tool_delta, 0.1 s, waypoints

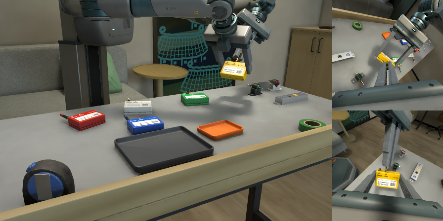R 229 186 948, 35 76 55, 83 1 -55, 79. L 244 156 984, -43 65 -62, -82 -57 -3, 7. Camera 1095, 0 34 94, 100 0 0

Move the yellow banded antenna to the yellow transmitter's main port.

R500500499500499500487 L487512495500500501493
